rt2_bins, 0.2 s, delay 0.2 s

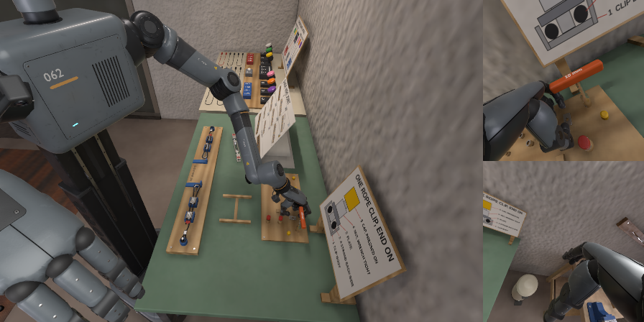R 477 -283 531, 0 0 -100, 100 0 0, 96, tips 17 -13 122, 29 106 123, 6 107 125, -18 107 121. L 609 264 22, 5 -16 -99, -85 -52 4, 15, tips 18 -24 108, 26 -69 109, 6 -43 75, -13 -40 66. Base. Camera 671 -300 794, -34 65 -68, 88 47 2

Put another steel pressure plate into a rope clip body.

0 128 128 128 128 128 128 0 128 128 128 128 128 128 128 128 128 128 128 128 128 128 124 128 128 128 215 128 128 128 128 128 128 128 128 128 128 128 128 128 128 128
